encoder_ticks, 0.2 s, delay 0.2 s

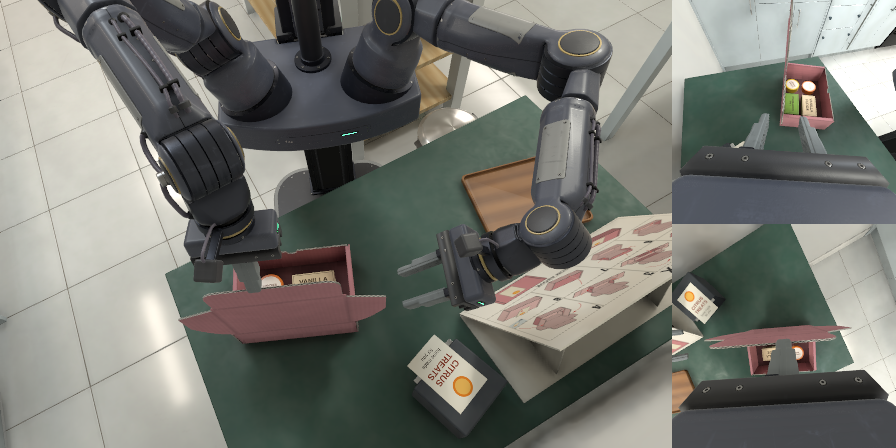R joints -8 38 17 72 -37 69 33, 591 -119 308, 24 -1 -97, -3 -100 0, 0. L joints 35 70 71 64 -32 73 -74, 600 108 228, -3 -79 -61, -100 3 2, 42. Torso joints 565. Base. Camera 835 21 886, -48 -2 -87, 11 99 -8
1959,2476,2237,2872,1630,2828,2419,0,2448,2845,2852,2773,1683,2880,1206,42,565,0,0,2048

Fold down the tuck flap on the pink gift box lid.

1959,2433,2231,2973,1627,2778,2462,0,2445,2848,2851,2767,1683,2882,1204,42,565,0,0,2048
